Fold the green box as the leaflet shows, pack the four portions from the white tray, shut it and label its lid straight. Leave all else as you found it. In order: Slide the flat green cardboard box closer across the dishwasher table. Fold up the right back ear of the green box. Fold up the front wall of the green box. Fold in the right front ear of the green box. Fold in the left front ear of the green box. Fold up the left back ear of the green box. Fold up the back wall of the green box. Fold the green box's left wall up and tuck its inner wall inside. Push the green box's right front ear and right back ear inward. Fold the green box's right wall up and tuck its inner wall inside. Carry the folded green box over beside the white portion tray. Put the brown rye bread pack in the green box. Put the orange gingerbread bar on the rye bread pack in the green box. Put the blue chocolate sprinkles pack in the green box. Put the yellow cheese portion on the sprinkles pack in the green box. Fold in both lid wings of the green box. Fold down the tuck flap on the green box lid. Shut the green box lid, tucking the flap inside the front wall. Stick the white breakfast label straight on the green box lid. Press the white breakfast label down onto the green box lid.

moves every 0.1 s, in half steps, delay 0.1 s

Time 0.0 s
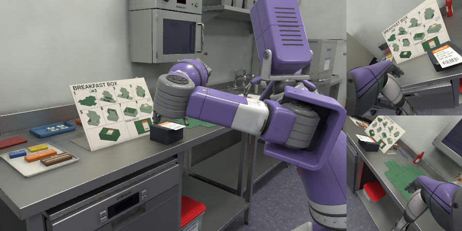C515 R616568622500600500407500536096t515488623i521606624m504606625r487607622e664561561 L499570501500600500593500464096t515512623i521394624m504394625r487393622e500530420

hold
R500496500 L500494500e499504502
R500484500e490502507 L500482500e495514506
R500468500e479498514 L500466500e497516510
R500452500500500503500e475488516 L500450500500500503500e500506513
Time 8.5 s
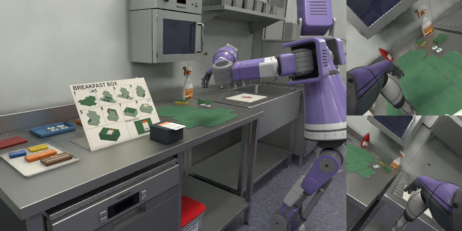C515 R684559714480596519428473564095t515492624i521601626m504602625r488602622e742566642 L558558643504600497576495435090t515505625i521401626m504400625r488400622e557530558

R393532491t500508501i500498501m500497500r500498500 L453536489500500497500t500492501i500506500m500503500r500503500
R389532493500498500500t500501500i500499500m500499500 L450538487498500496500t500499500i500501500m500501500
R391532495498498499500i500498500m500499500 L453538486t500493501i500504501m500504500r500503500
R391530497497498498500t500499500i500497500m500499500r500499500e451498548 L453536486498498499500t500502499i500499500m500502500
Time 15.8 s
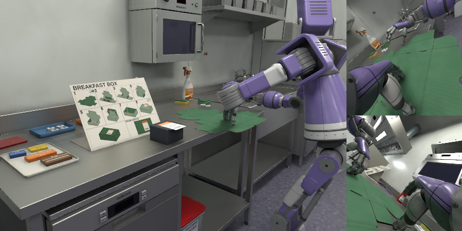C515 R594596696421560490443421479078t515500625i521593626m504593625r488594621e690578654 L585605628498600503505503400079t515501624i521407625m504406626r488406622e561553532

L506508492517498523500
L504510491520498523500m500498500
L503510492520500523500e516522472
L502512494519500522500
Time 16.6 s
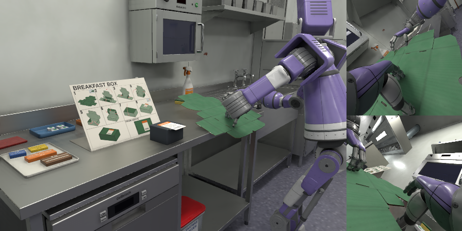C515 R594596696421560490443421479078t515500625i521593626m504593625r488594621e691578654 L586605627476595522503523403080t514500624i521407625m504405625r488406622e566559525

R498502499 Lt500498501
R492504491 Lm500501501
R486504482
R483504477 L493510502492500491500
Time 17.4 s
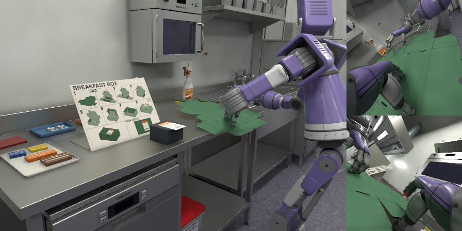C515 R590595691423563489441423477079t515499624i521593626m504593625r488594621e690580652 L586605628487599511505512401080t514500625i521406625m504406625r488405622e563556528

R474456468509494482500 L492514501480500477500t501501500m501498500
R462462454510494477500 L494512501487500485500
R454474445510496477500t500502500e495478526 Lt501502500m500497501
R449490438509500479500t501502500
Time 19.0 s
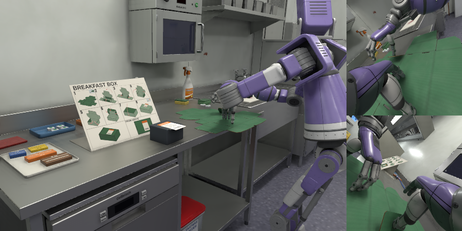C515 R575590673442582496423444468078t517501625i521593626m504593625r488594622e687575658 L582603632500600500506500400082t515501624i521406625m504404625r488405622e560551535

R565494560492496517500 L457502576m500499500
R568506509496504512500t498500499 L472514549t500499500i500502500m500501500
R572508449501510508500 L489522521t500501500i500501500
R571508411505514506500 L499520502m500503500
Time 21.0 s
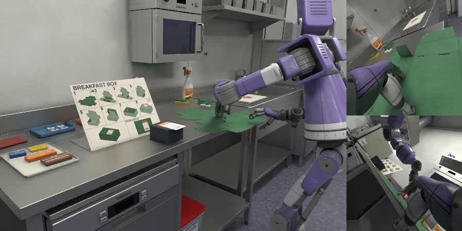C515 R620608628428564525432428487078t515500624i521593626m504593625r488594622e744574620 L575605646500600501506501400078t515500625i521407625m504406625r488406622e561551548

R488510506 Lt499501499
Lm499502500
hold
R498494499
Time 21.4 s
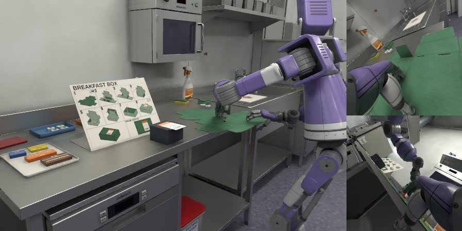C515 R617610629428564525432428487078t515500624i521593626m504593625r488594622e740577622 L576605646500600502506502400079t515500624i521407625m504406625r488406622e561551548

R496464495498494496500 L499518494
R494428491496488492500 L499520494t500500501m500503501
R491416498496484489500 Lt500499501m500502501
R484422511495482486500 L499522492
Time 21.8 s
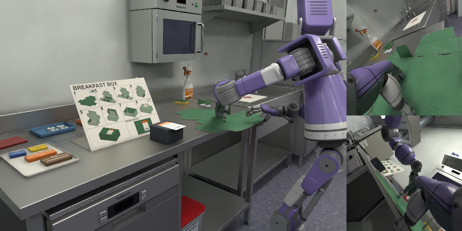C515 R617601627429567520430430485080t516499624i521593626m504593625r488594622e740579609 L576605646500600501506501400079t515501624i521407625m504407625r488406622e561551548

R469432527494482485500 Lt500499500
R456440537493480482500t497503501
R444456543493480482500t496504501
R437470550493480482500t495505501
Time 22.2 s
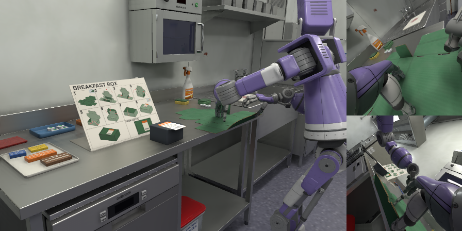C515 R611588632435576507425438478082t518497624i521593626m504593625r488594622e727587606 L575605646500600501506501400079t515500624i521407625m503407625r488406622e561551548

R434492553491482483500t495507501e405514601 L500522493
R436510554489484484500t494507501e414504586
R441524548488488486500t494506500 Lm501502501
R452530539491492488500t494506500 Lt500498501
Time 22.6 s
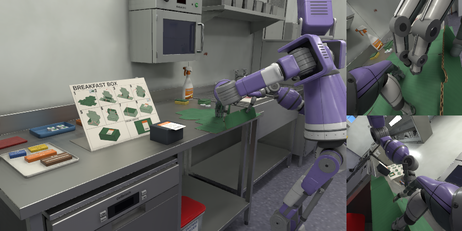C515 R600588641444583494421445474080t518498625i521593626m504593625r488594622e708590625 L575605646500600501506501400079t515500624i521407625m503407625r488406622e561551548

R471520525495494494500t493507500
R486510512
Rt491507500
R496506502502500504500t490507500 Lm501503501
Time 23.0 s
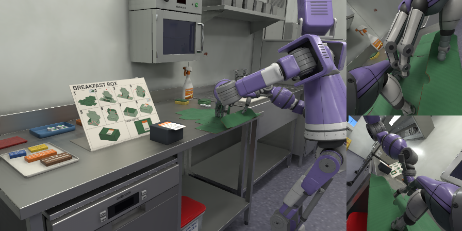C515 R596590644449585489419448474080t519499624i521593626m504593625r488594622e701590632 L575605646500600501506501400078t515499625i521407625m504406625r488406622e561551548

R513490487507504510500t489507500
R534474468513508515500t489507500 Lt499499500
R556476450514510518500
R569490449514510518500t496499500i500503500m500503500r500503500e596492417 Lm501502501
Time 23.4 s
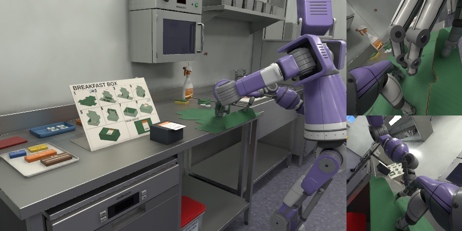C515 R601587640444583496421445474074t510505625i521593626m504593625r488594622e706590627 L575605646500600501506501400079t515500625i521407625m504407625r488406622e561551548

R577508478517504518500t499496500e611474447
R576520516519496515500t502494500e612456498
R573534543520490513500t506492500i500503500m500503500r500503500e604446532
R566538555519490512500t506493500m500503500r500503500e580448531
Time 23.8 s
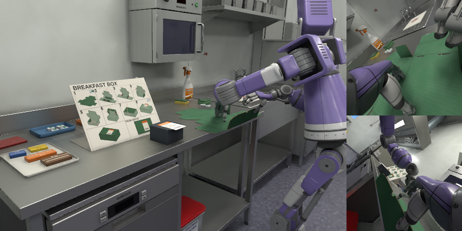C515 R616588638435575507427439468081t509501625i521596626m504596625r488597622e727586617 L575605646500600501506501400078t515500625i521407625m504407625r488406622e561551548

R557536561519490512500t505493500i500504500m500505500r500504500e552462517
R549532558517492511500r500503500 Lt498498500
R531520539511494509500 Lm501502501
R510508513 Lt498497500
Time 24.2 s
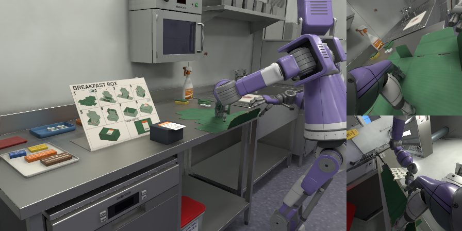C515 R628595650428568511435438456094t515493624i521601626m504601625r488601622e740577620 L575605646500600501506501400079t515500624i521407625m504407625r488406622e561551548

hold
Lt498497500
hold
R499500502 Lm501502501
hold
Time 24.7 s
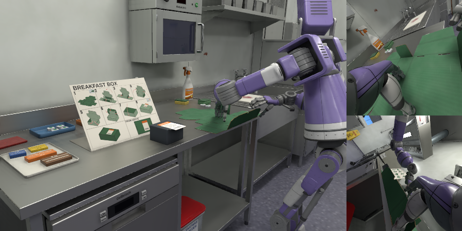C515 R628595650427568511435438455094t515493625i521601626m504601625r488601622e740578620 L575605646500600501506501400079t515500624i521407625m504407625r488406622e561551548

R498500503
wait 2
Lt498496500
hold
R489496511498494499500
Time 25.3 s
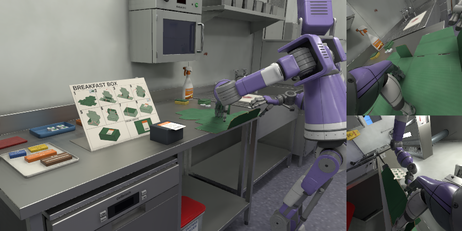C515 R628595650428568511435438455094t515493625i521601626m504601625r488601622e740578620 L575605646500600502506502400079t515500624i521407625m504406625r488406622e561551548

R467488533492484497500 Lt497496501
R452480544488476496500
R442474536485468493500
R445476519483466492500
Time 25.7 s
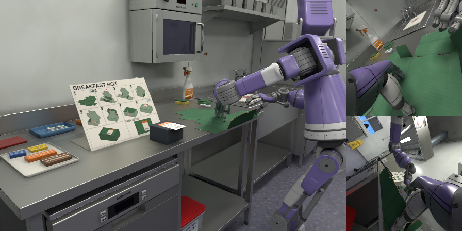C515 R621592656428570499440437451094t516492625i521601626m504601625r488601622e733579631 L575605646500600501506501400079t515500624i521407625m504407625r488406622e561551548

R451480508483466489500t498500500
R457486497481468488500
R459488488483466487500t497501500
R457494477482468484500t497502500
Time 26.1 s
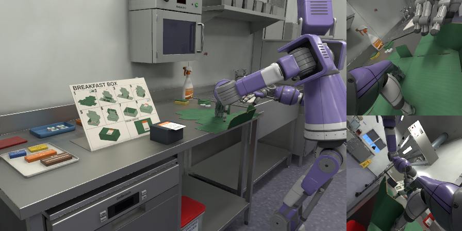C515 R612589656437573473447434446096t516491624i521601626m504601625r488601622e718578648 L575605646500600501506501400078t515500625i521407625m504407625r488406622e561551548

R452498464485468481500t498503500
R457504447488474483500
R469512431495484486500t499503501
R487518425503494492500 Lt497496500
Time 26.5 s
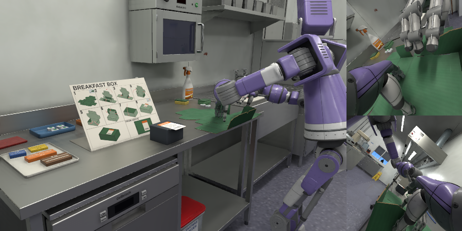C515 R604589646454576454451435442095t514492624i521601626m504601625r488601622e702577655 L575605646500600501506501400078t515500625i521407625m504407625r488406622e561551548

R504520432508500499500t500503501
R509516452508502503500
R505510476t502502501
R496498512497500500500 Lt497496500
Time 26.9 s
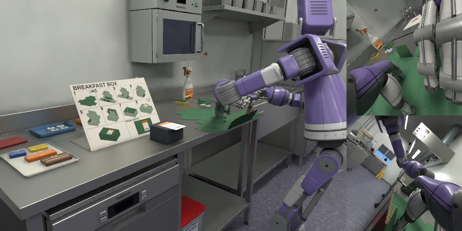C515 R605592634455578458451438439093t513494624i521601626m504601625r488601622e704579651 L575605646500600501506501400078t515500624i521407625m504406625r488406622e561551548

R485486549490496497500t502501500
R490480573488498499500t502500500
R506482575495504504500
R525490569503514510500m500499500 L502508491
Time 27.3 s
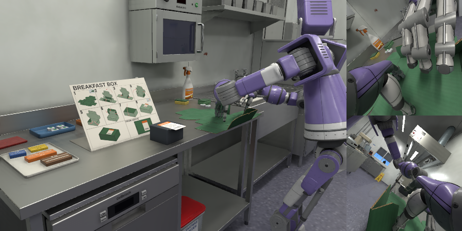C515 R603589644455576453451435442092t515494625i521601626m504601625r488601622e700578654 L575605646500600501506501400079t515500624i521407625m504407625r488406622e561551548

R538496562507522513500i500499500 L501486488t497495501m500502501
R529502555511526506500t499500500r500497500e556490500 L498470473505504504500t498500501i500497500m500500501r500497500
R500504543510526490500m500498500r500498500 L493464444520510510500t502505500m500498500
R473508529508526476500t500503499i500496499m500495500r500495500 L490476417527514513500t502508499i500495500m500495499r500496500
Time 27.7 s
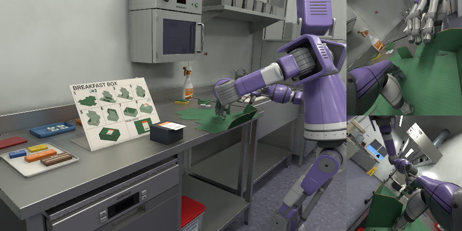C515 R609588657445576465446436446091t515494625i521600626m504600625r488600622e709576654 L575601643498600504505504400076t512497625i521406625m504407626r488405622e560550546

R461512518507526470500r500497500 L489484409532514514500t502507499m500495499r500497500
R460514512508524473500t500502499m500495500r500495500 L491486410532514514500t501507500i500495500m500494499r500495500
R464516508508524473500t500501500i500499500m500499500 L494488410531514516500
R467516500508526473500t500504501i500496501m500498500 L496488409531514516500r500498500
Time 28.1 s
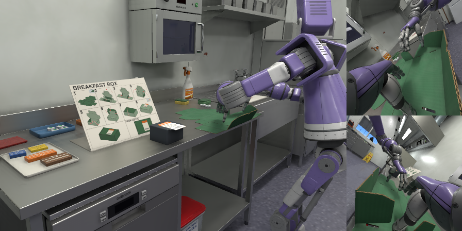C515 R602591661456587478426451454083t515497624i521596625m504595625r488595622e707573659 L572597625489596527493526404092t514507624i521400625m504400625r488400622e560548520

R468518496508526473500t500503500i500498500 L500492407531514516500
R473518492505522476500t500503500i500497500 L506496419527512513500
R480516493505518481500t500502500i500499500 L513500437523510510500
R488514493505516484500t500499500i500501500 L516502452517510508500
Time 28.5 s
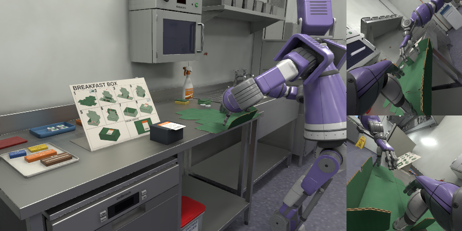C515 R596595660471595489411469467077t515501625i521592625m504594625r488594622e701571662 L573594608482585549480546413094t515508624i521399625m504399625r488398622e569541493

R489512494504514485500i500501500 L519502459515508507500
R489516491503516482500 L525504464517508508500
R489518489504518478500 L535510471518508509500
R485522486507522475500 L542512484521510511500
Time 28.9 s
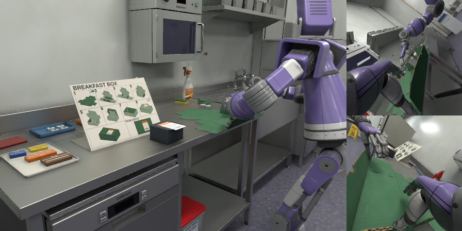C515 R594598659481598493405479476079t515500625i521593625m504594625r488594622e698571662 L577594601481579559473553420094t515508624i521399625m504399625r488398622e576543485

R485522486507524475500 L548512504523510513500
R490528487507522478500 L540510513518508509500
R494536491506516482500 L523506510
R498532493503510490500
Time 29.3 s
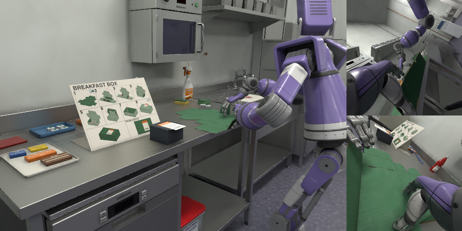C515 R592603657497600499401497491079t515500625i521593625m504594625r488594622e690573660 L585596602480568570464562430094t515508624i521399625m504399625r488398622e587554481

R500518497
Rt500501500
Rt501502500
Rm500501501
hold
L496498505500502500500
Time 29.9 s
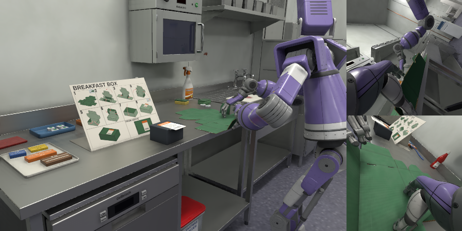C515 R592605657499600501400499494080t514499624i521593625m504593625r488594622e688574659 L585596602480568570464562430094t515508624i521399625m504399625r488398622e588554482

R503514500t502503500 L477488520499512494500e460486522
R501518498m500501501 L458474536499522489500e426468544
R500520500t502503501 L456468547498530483500e415464558
L468470548496532482500e429474564
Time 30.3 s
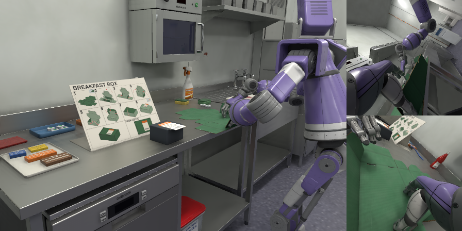C515 R592605657499600501400499494080t514499624i521593625m504593625r488594622e688574659 L581592607491570571460563433095t516508624i521399625m504399625r488398622e580551486

Rt502504501 L482474547493534482500e442486566
Rt502505501m500503502 L494478544492534481500t499498500
L503484542490532480500t498497500
Rt502506501 L510488543487532480500
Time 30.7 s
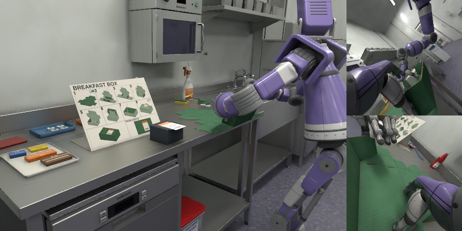C515 R592605657499600501400499494080t515498624i521593625m504592625r488594622e688574659 L580588617520573566453566441096t516509624i521399625m504399625r488398622e566548503

Rm500504502 L524494548485532481500
Rm500504501 L538500552482528484500t499497501
Rt502507501 L555508547486520492500t499497501
L566518533493510500500
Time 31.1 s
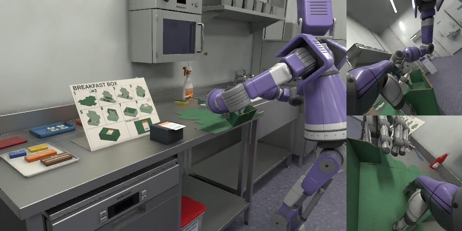C515 R592605657498600501400498494080t515498624i521593625m504592625r488594622e688574659 L587588625539576552449565443095t514508624i521399625m504399625r488398622e562550516

Rm500505501 L565524514498500506500t500497501
Rt502507501 L554522501500496510500
Rm499505501 L531514499
Rt502507500 L503504500t502499501
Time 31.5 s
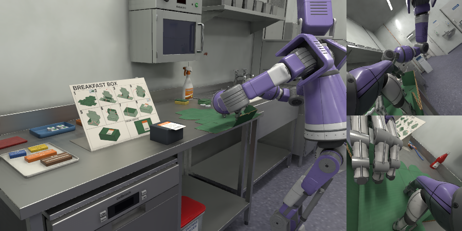C515 R592605657499600501400499494079t515499624i521593625m504593625r488594622e688574659 L599592627536579550446562443093t513506625i521399625m504399625r488398622e562551520

Rt502507500 L466488502500502493500
Rt502508500 L433474499500504487500
L421472485504498491500t502500500
R501518498t502507501 L424480467510488500500t501501500
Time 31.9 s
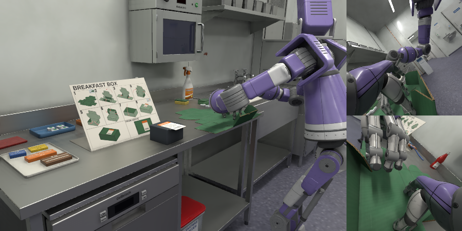C515 R592605657499600501400499494078t515500624i521593625m504593625r488594622e688574659 L589588626540576551449565444092t515505625i521399625m504399625r488398622e561550519

R501504498 L440494457514482508500t500502499
R505490496m499505501 L450502460513480510500t499501499i500503500m500503500r500503500
R519486482 L437510484512474504500t499500500i500502500m500502500
R537490468t499496500m500499500 L413518509511470499500t500498500i500502500m500502500r500505500
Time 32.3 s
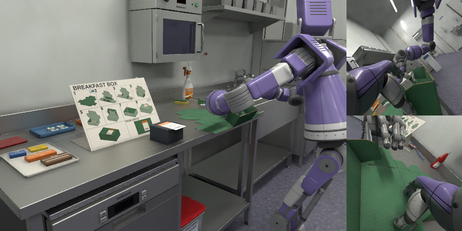C515 R593604656500600500400500494074t517506625i521593625m503597626r488594622e688574659 L578587619530573561452567443091t515506624i521401626m504400625r488400622e564549510

R547500458t499494499m501497499 L399524523511468496500t500495500i500503500m500504500
R548504461m501496499 L397524527511466496500t500497500i500501500m500502500r500504500
R531514473 L394524527512466494500t500499500i500501500m500502500r500503500
R514524488t499499500 L394524527512466494500t500498500i500503500m500503501
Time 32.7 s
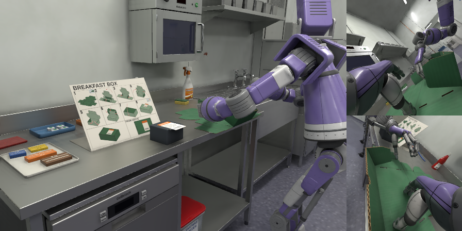C515 R602603648499600500400499494078t516501624i521593625m504594625r488594622e696575658 L557591624517567572468573440085t515503625i521403626m504403625r488405622e566554511

R501522498 L397526527511466496500i500501500m500501500
L408526525508468496500
L441520518505478496500t500501500i500499500
L478508509t500499500i500502500m500501500
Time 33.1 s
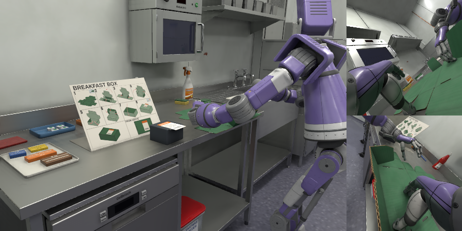C515 R602605647499600500400499494079t516500624i521593625m504593625r488594622e698576657 L537596629503561579485578440081t515500625i521404626m504405625r488406622e569562520

Li500501500
Rm499501501
R503512500500500500500 Lt500498500m500501500
R504512498507500508500t499500501 Lt499500500
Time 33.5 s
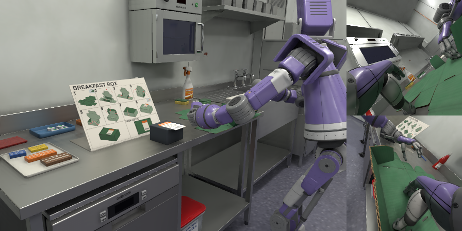C515 R602605647499600500400499494079t515500624i521593625m504593625r488594622e698576657 L536596630501561580486579440079t515499625i521405626m504406625r488406622e569563522

R507510498515500517500m500502501 Lt500499500i500501500
R508510496520500520500t499501501m500502501 L500500500t500501500
R508512496520500523500 Lt500499500m500501500
R507514498520500523500t499499500i500499500 Lt500499500
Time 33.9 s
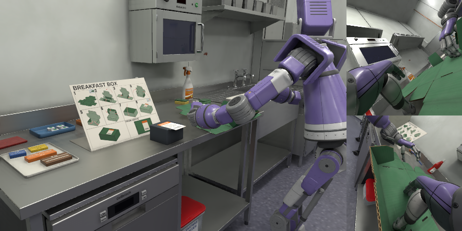C515 R603605647488599511401489493078t515501625i521593625m504593625r488594622e703577655 L536596630501561579486579440078t515499625i521406626m504406625r488406622e569563521

R507514498519500522500t500501500i500498500m501500500
R503514500512500514500 Lt500501500
R502514501
R500514503502500501500
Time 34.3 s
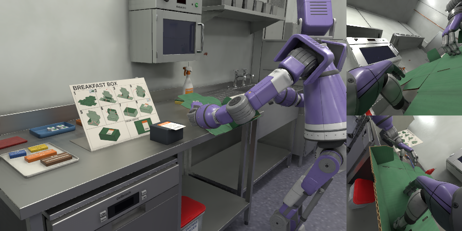C515 R603605646476595522403477492077t515500625i521592625m504593625r488594622e710579650 L536596630501561580486579440077t515499625i521406626m504407625r488406622e569563521

hold
hold
L506502512
R499514504497500498500 L514504521
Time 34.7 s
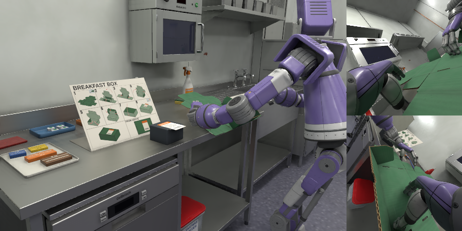C515 R603605646475594522403477492077t515501625i521591625m504593625r488594622e710579650 L536596630501561579486579440078t515499625i521406626m504407625r488406622e569563521

R496514505490500490500 L518504526
R494512508485498481500m500499500 L517502523
R492514507481498475500i500501500m500500501 L513490520494504501500
R492514507478498476500t500498499i500503500m500502500r500502500 L508478516490506503500
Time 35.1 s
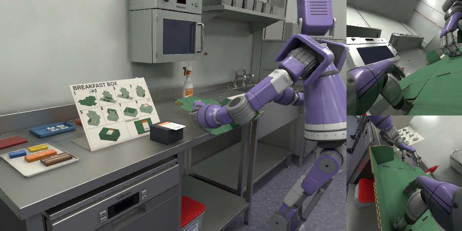C515 R603605647484597515401484493077t515501625i521591625m504593625r488594622e707578652 L540596635501561579486579440078t515500625i521406626m504407625r488406622e570564523

R495516506478500476500t500498499i500504500 L516462522485506503500
R495516506480500477500t500498500m500504501r500502500 L528456532479506504500
R498514503487500485500t500498500i500502500m500505501 L542460544475506506500t501499500
R500514503t500497500 L548476552474506508500
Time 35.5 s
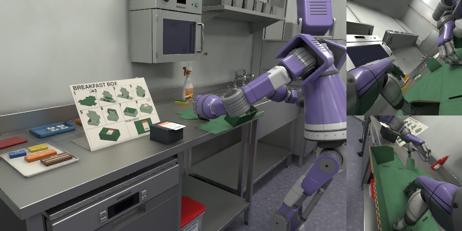C515 R602605647499600501400499494080t515499625i521595625m504592625r488596622e697576657 L545589641502572569480568430079t514501625i521406626m504407625r488406622e562553525

Rm500506501 L552492560477502507500
Rm500507501 L553506566481496505500
Rt500497500m500508501 L548526562482492504500
Rt500497500 L541542554485492503500t502498500
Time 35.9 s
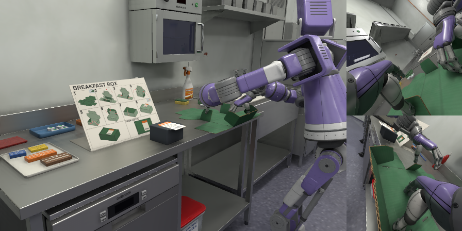C515 R602605647499600501400499494082t515498624i521596625m504593625r488596622e698576657 L556590653498581558478556420079t514501624i521406626m504407625r488406622e556542536

Rm500509501 L526548538488494503500
Rm499509501 L517548523490496503500
Rm499509501 L507532513
Rm499509501 L500510503
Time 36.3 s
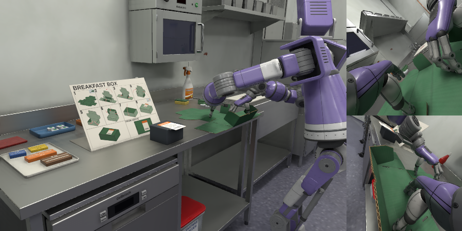C515 R602605647499600501400499494084t515497625i521596625m504594625r488596622e698576657 L560597658495585553480551416078t515499624i521406626m504407625r488406622e556541544

L492488491504502498500
R499512502t501499499m500509500 L480462477511506496500
R500500500 L469448461515508497500
R495488494t500501499i500498500m500502500r500498500 L462456448515508497500t501501500
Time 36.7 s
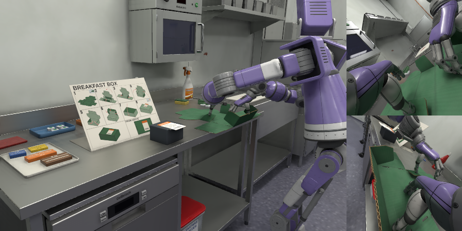C515 R602605647499600500400499494085t515497624i521596625m504597625r488596622e698576657 L558593655497583555479554418077t516498624i521406626m504407625r488406622e556540541

R470486467t500503501m500497500 L449474436518506496500t500501500
R448494443t500504501m500494500 L444484425519504495500t499499500i500502500m500502500r500503500
R456512449i500499500m500499500 L469474419518500499500t499497500i500501500m500501500
R479524474t499500500m500501500 L502448418518500503500t499496500r500504500
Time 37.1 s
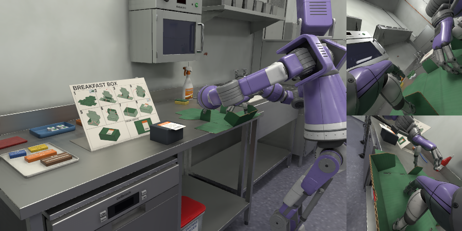C515 R594604639500600500400500494081t515500625i521594625m504597625r488594622e688579654 L548585640501575566477565427075t515498624i521407626m504408625r488408622e560548522

R498520496t500502500i500498500m500499500 L525436421515500507500i500503500m500503500
L526436417512498507500t500497500i500501500m500501500
L519440416512498507500i500501500m500502500
Rt500502500m500498500 L510444422512496507500t499500500i500502500m500501500
